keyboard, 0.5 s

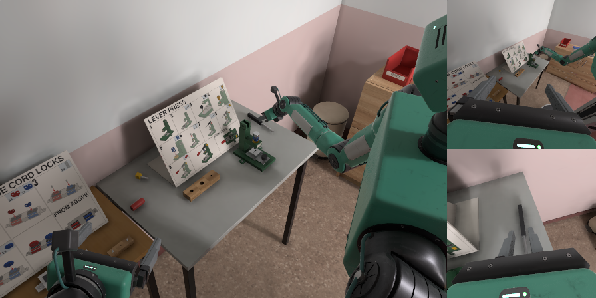R 195 1026 1337, -45 73 52, 76 -1 65, 30. L -168 511 333, 14 40 91, 98 10 -19, 110. Base. Camera 1081, 0 68 74, 100 -1 0

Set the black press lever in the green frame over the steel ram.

R> a15 f29 w19 e1
